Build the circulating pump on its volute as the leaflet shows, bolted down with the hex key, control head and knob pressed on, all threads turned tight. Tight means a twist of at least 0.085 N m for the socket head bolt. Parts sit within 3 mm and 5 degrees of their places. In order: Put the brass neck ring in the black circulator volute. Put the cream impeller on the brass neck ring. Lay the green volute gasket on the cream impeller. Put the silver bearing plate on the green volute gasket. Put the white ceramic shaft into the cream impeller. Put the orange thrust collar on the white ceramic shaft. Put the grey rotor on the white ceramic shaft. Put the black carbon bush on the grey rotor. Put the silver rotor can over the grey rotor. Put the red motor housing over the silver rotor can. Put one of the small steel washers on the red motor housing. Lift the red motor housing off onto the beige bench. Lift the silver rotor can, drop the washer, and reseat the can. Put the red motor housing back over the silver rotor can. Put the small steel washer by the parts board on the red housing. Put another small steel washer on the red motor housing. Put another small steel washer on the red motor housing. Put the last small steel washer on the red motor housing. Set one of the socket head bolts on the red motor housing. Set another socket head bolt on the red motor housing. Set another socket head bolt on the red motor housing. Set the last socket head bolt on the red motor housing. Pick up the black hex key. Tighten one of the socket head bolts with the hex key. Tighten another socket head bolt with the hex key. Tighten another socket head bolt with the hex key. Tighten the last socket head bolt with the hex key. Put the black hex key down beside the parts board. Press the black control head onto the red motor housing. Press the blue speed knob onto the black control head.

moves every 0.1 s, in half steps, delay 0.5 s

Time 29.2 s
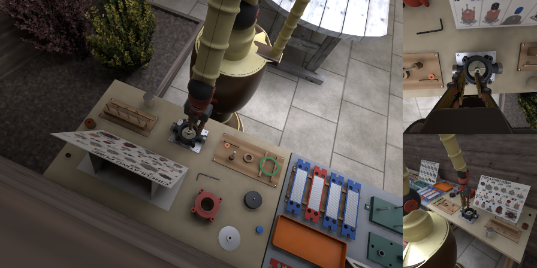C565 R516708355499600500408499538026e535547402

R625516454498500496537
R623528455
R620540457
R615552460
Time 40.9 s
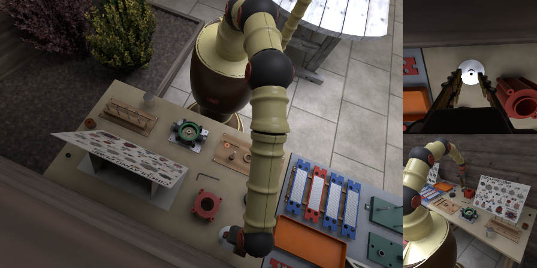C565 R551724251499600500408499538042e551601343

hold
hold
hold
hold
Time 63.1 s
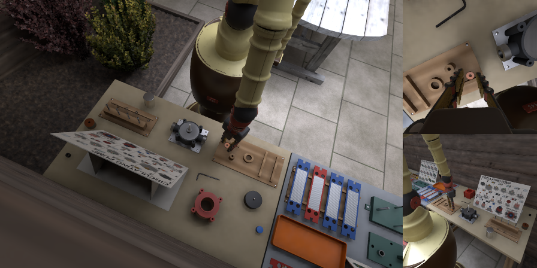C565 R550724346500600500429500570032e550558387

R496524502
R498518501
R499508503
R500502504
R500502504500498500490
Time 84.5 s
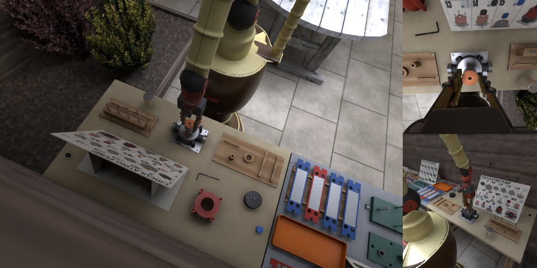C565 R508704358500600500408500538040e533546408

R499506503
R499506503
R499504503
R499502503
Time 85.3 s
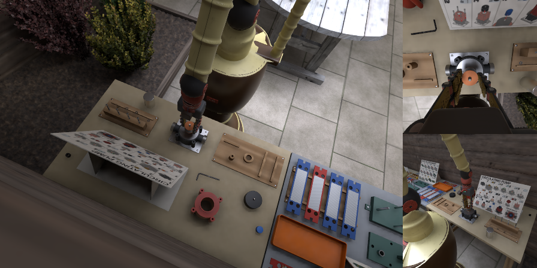C565 R508709358500600500408500538040e531549405

hold
hold
R499498503500500500512
hold
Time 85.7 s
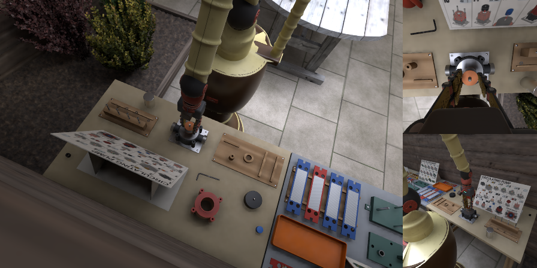C565 R508709358500600500408500538040e531549405

hold
hold
hold
hold
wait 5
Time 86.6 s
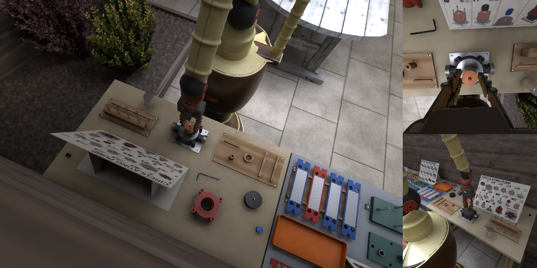C565 R508709358500600500408500538047e531549405

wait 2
R499482503
R497464504
R482450509
R460446519499500498484
R426454530
R396466539500502500500
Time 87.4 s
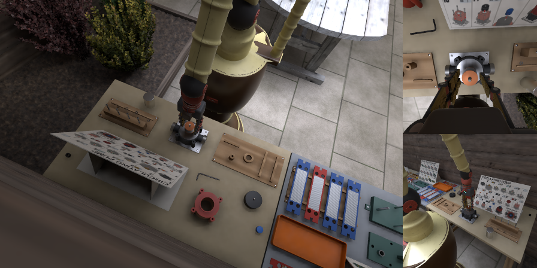C565 R508709358500600500408500538052e531549405

R381478545
R378486544
R377492542
R377496540
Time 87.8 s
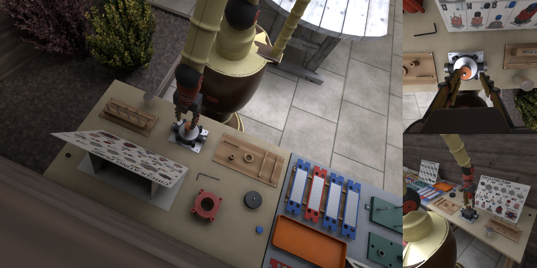C565 R502699360500600499408501538052e532545412

R375498534
R375502532
R374504526
R373508522
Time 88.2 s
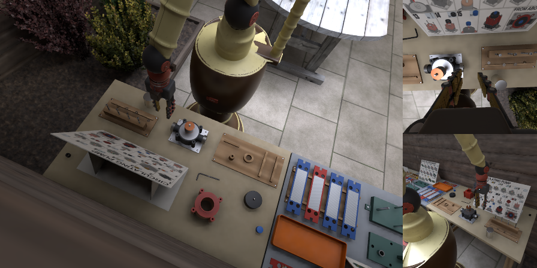C565 R478695368502600499408502539038e524544416

R374510514
R375514507
R376518496
R376522484
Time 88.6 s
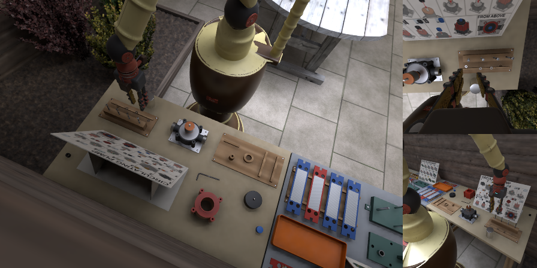C565 R452696375502600499408502539036e511548417

R382526469
R389530457
R399536440
R411540425
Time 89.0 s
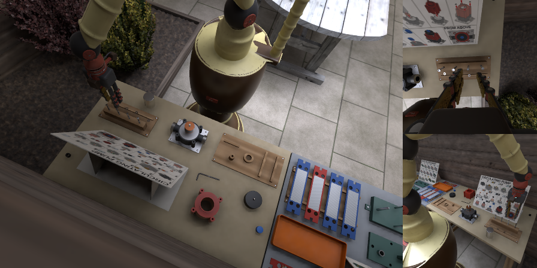C565 R426699377502600499408502539036e495556415

R427544409
R441546397
R456548392
R471550393
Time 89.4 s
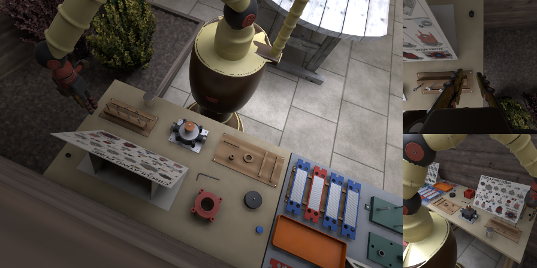C565 R401705370502600500408502539036e478570410

R485546406
R496538423
R500526448
R503516467
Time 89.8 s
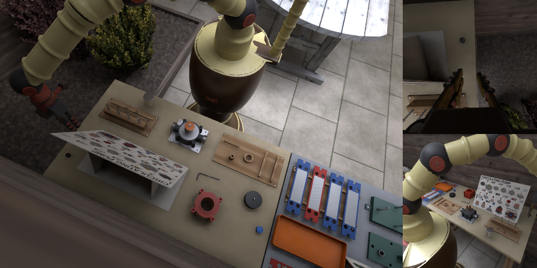C565 R386714351502600500408501539036e466590399

R503506485
hold
hold
hold
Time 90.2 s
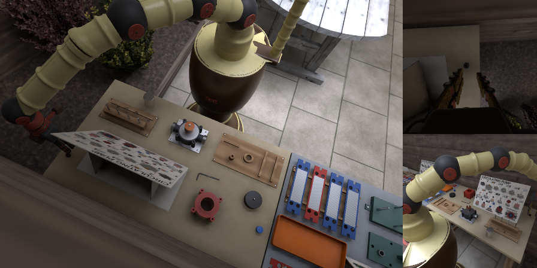C565 R382724334501600500408501539036e462609388

hold
hold
R505496502
hold
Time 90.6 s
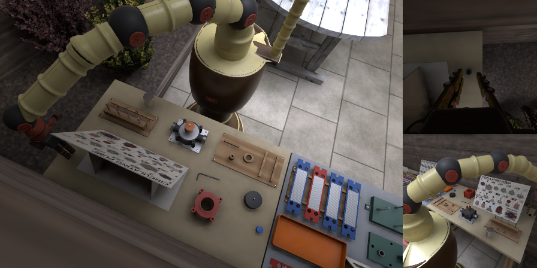C565 R382726331500600500408501539036e462614386

hold
hold
hold
hold
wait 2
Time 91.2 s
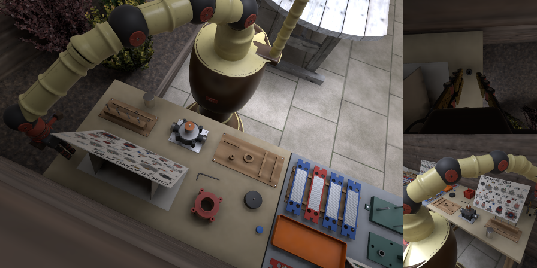C565 R382726330500600500408500539036e462613386

R503506496
R503518492
R503526494
R504522498
R503508501
R504498503
hold
R504496503501498502472
hold
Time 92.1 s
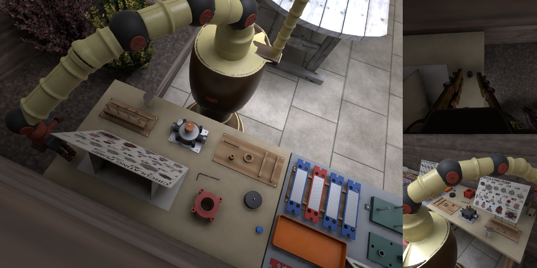C565 R382729329501600500408501539036e462617385

R503496501500500500500
R503496501
hold
hold
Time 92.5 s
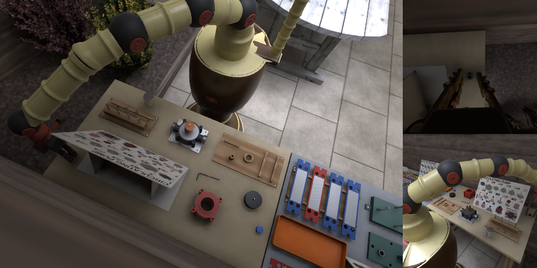C565 R382731329500600500408501539036e462618385

hold
hold
hold
hold
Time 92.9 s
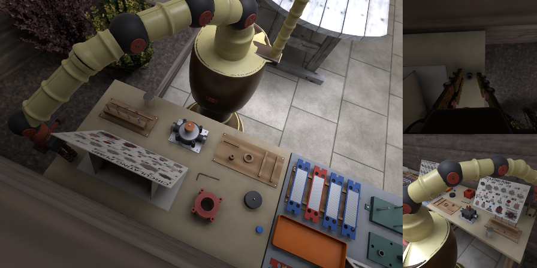C565 R382731329500600500408500539036e462618385

hold
hold
hold
hold
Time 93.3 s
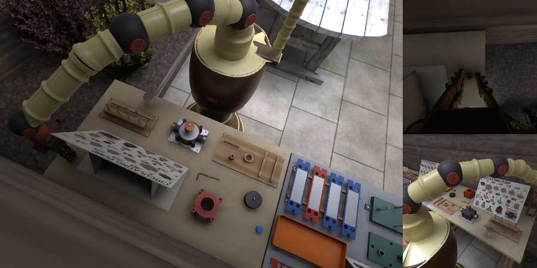C565 R382731329500600500408500539026e462618384

hold
hold
hold
hold
